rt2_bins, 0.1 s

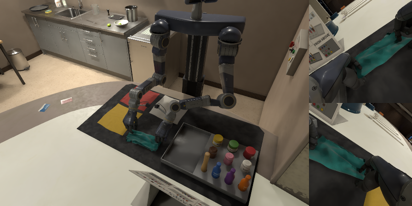R 506 -238 17, 4 12 -99, 99 -13 2, 14, tips 15 26 124, 15 67 125, 7 43 75, -10 40 66, -22 39 60. L 513 -59 16, 0 -12 -99, -99 16 -2, 16, tips 15 -25 124, 15 -68 125, 6 -43 74, -10 -40 66, -21 -40 60. Base. Camera 1193 233 989, -67 -31 -67, -38 92 -4

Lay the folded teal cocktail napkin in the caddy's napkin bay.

0 128 128 128 128 128 128 218 128 128 128 128 128 128 128 128 128 128 128 128 128 128 128 128 128 127 128 128 128 213 128 128 128 128 128 128 128 128 128 128 128 128 128 128 128 128 128 128
